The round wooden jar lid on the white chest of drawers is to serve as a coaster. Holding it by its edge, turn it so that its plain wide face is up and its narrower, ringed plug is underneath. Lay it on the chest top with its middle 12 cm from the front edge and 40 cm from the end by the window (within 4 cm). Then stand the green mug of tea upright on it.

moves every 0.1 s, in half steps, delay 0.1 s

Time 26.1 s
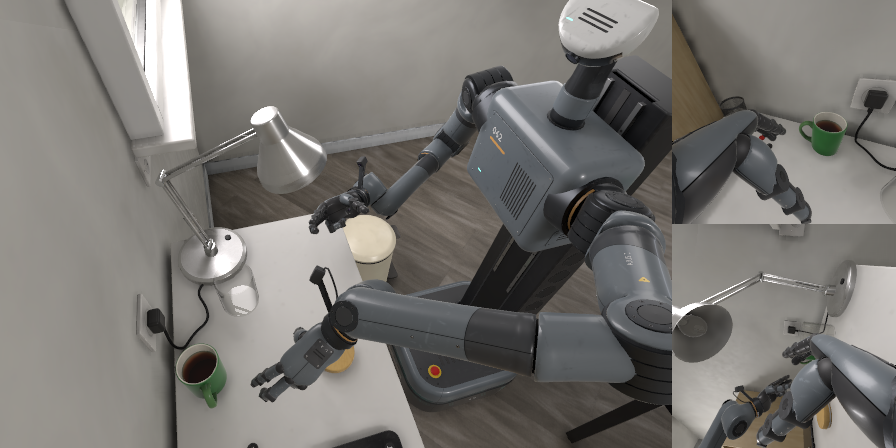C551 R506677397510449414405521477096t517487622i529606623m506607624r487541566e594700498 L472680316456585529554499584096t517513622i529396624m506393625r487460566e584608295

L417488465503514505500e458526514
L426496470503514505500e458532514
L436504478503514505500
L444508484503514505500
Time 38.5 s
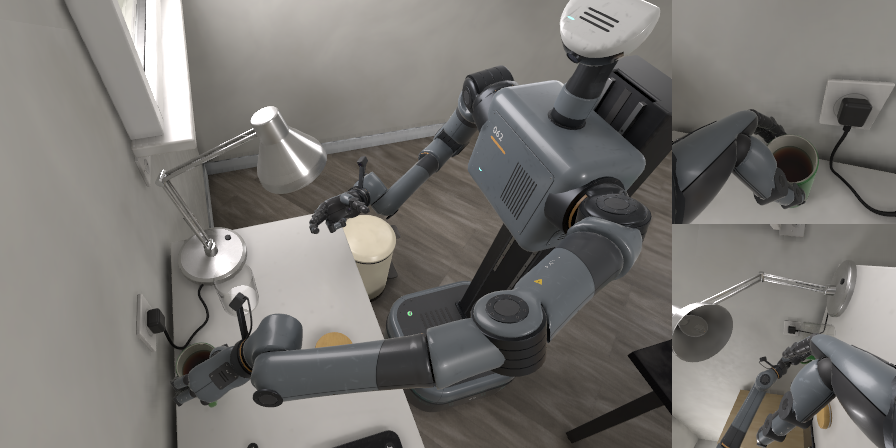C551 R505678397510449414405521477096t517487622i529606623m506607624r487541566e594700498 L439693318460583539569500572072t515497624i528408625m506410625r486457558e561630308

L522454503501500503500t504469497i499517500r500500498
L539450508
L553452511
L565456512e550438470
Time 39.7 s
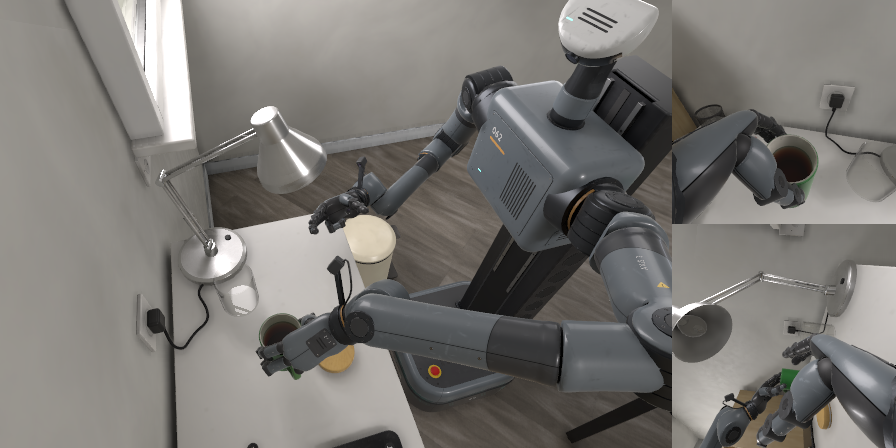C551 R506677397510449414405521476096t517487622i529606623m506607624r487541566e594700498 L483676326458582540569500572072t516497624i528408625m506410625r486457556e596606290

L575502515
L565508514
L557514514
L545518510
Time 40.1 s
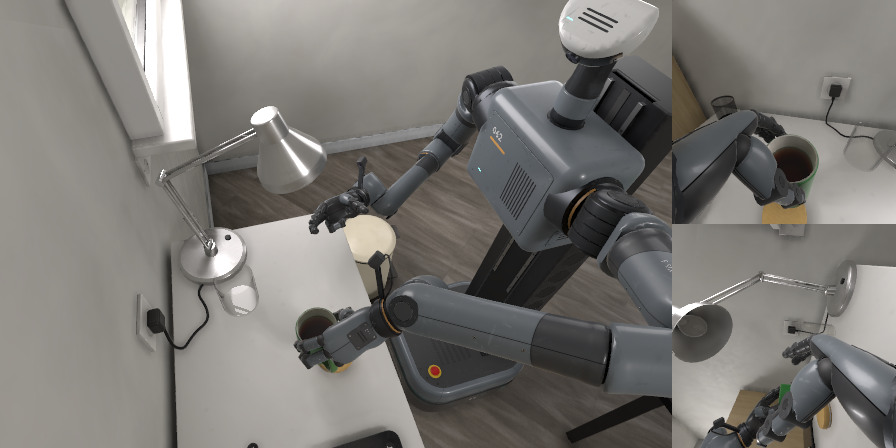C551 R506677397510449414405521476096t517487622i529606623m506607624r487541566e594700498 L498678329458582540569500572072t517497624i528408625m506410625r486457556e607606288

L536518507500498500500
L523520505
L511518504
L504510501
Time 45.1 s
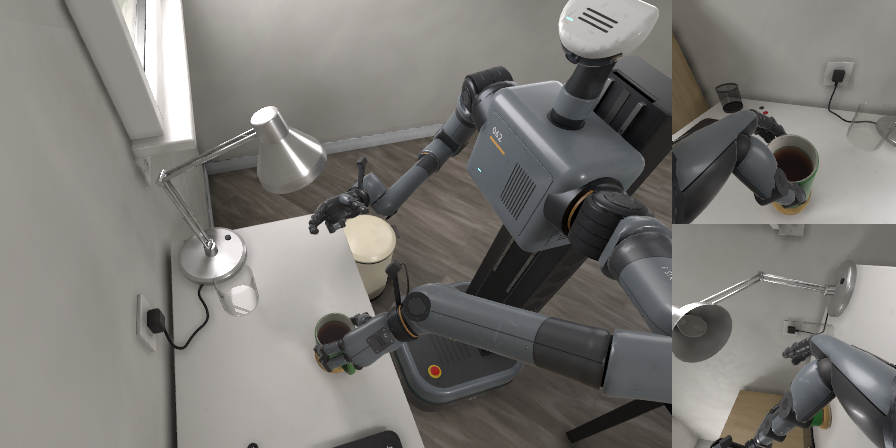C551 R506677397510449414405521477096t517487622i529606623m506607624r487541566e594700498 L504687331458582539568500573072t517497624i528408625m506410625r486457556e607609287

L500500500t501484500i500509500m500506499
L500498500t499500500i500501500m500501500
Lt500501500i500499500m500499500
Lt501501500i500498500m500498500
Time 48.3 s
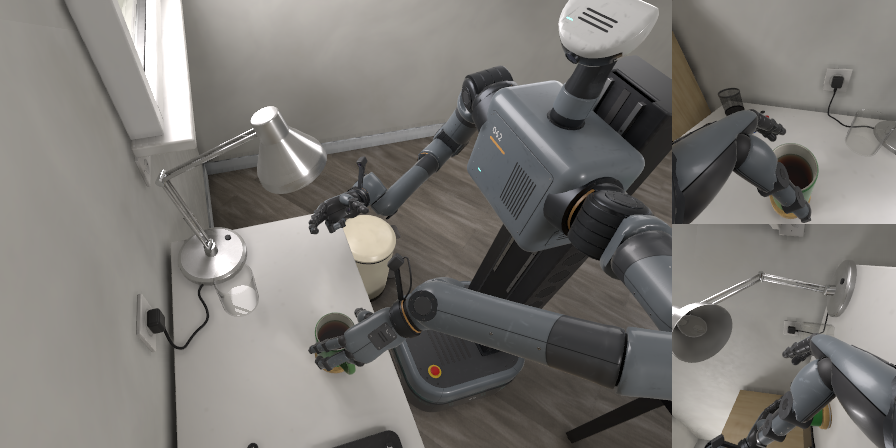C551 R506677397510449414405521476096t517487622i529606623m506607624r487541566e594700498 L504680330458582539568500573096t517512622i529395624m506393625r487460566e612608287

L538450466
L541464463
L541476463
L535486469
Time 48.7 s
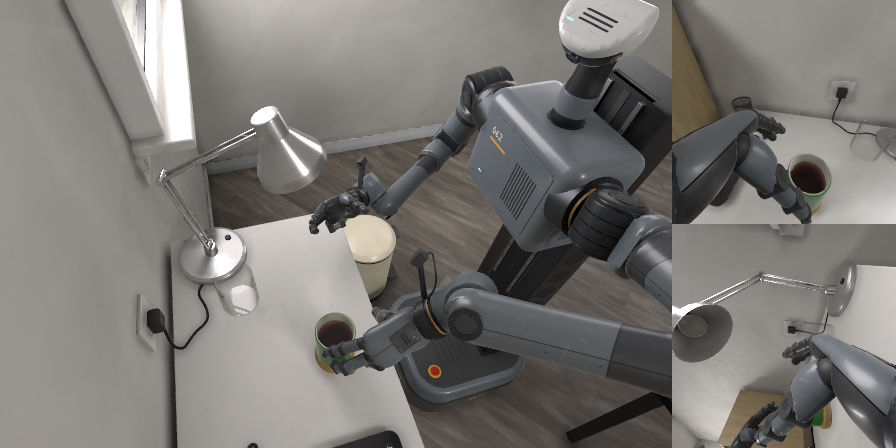C551 R506677397510449414405521476096t517487622i529606623m506607624r487541566e594700498 L513668322458582539568500573096t517513622i529394623m506393625r487460566e632610288

L527492475
L515496486
hold
hold
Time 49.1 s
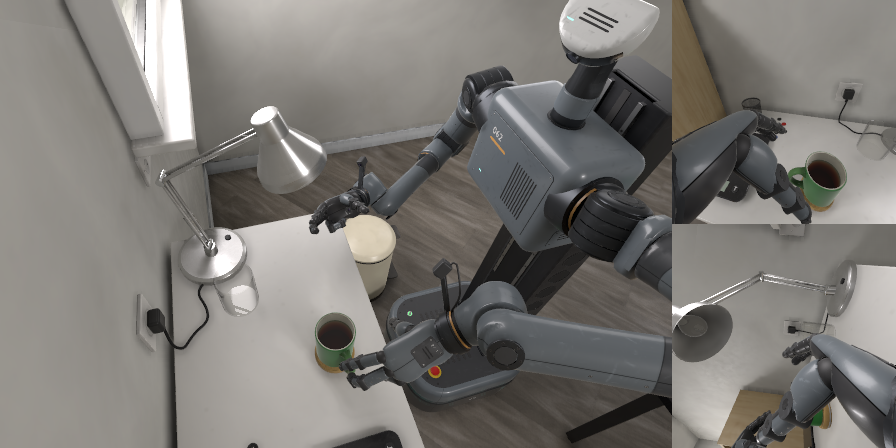C551 R506677397510449414405521476096t517487622i529606623m506607624r487541566e594700498 L518667318458582539568500573096t517513622i529394623m506393625r487460566e638612289

hold
hold
hold
hold
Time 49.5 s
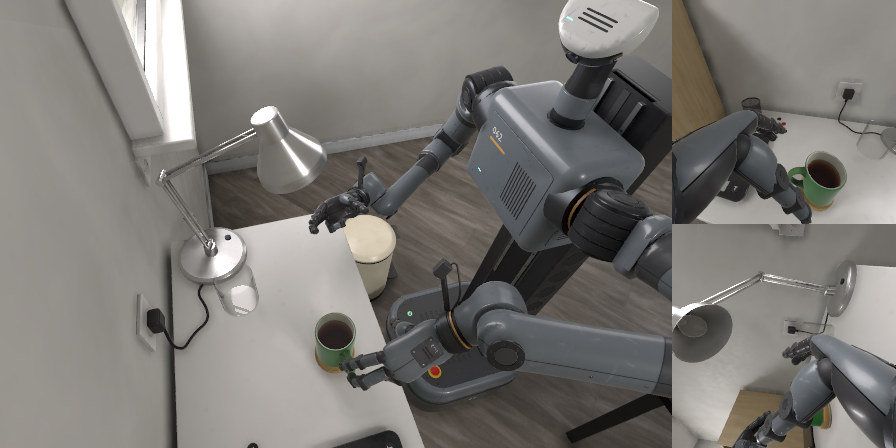C551 R506677397510449414405521477096t517487622i529606623m506607624r487541566e594700498 L518667318458582539568500573096t517513622i529394623m506393625r487460566e638612289

hold
hold
hold
hold
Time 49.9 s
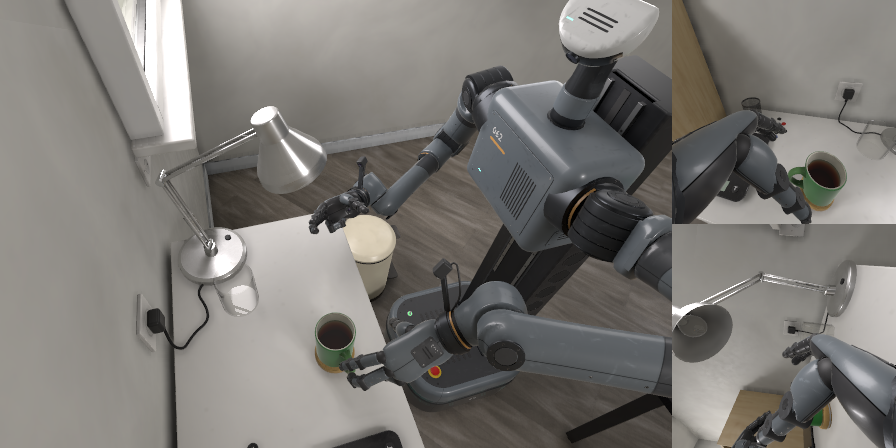C551 R506677397510449414405521477096t517487622i529606623m506607624r487541566e594700498 L518667318458582539568500573096t517513622i529394623m506393625r487460566e638612289

hold
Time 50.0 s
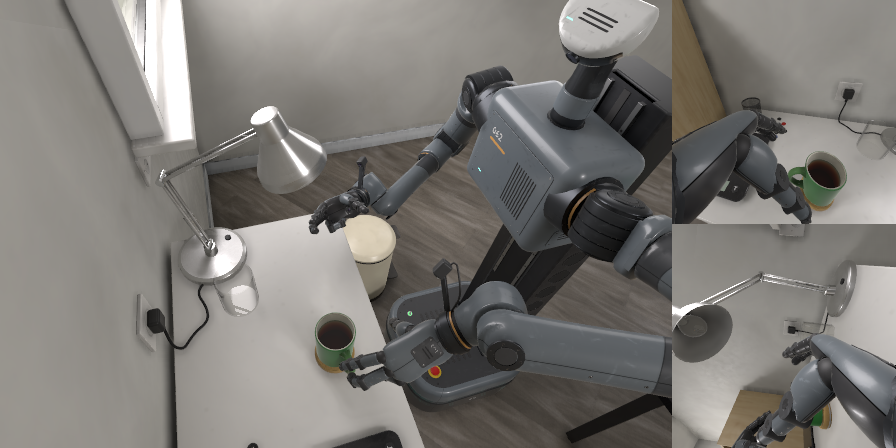C551 R506677397510449414405521477096t517487622i529606623m506607624r487541566e594700498 L518667318458582539568500573096t517513622i529394623m506393625r487460566e638612289

hold
hold
hold
hold
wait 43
done
